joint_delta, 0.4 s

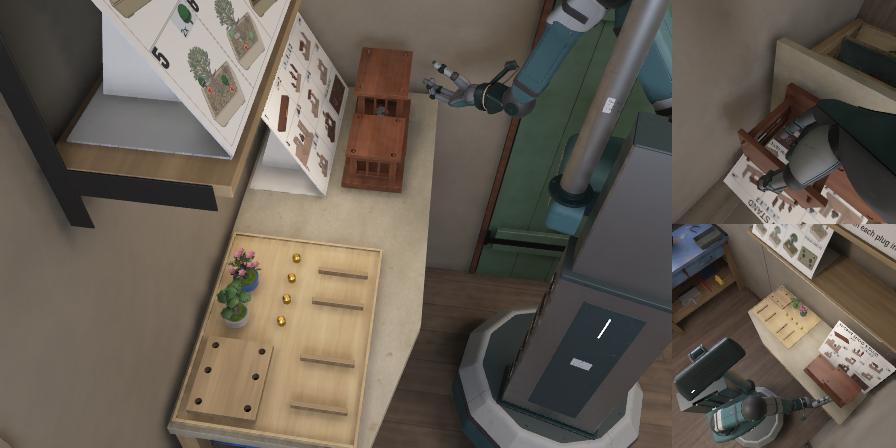R joints -75 35 132 -58 172, 218 554 1048, 16 94 31, 19 28 -94, 43, tips 15 11 127, 19 86 128, 4 52 110. Torso joints 684. Base. Camera -1043 280 2010, 58 25 -77, 39 -92 0

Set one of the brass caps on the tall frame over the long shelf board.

R500500500500500528t500476497i496519496m502491466 B500500500
